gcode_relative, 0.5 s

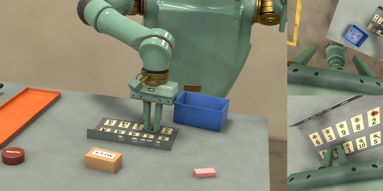R 621 -129 16, 0 0 -100, -31 -95 0, 16. L 495 132 268, 0 0 -100, 0 -100 0, 110. Camera 1747 -117 522, -94 -3 -35, -5 100 6

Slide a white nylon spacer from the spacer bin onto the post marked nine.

T1 G91 G1 X0.0 Y0.0 Z9.9 A-0.1 B-0.3 C0.5 S13.8
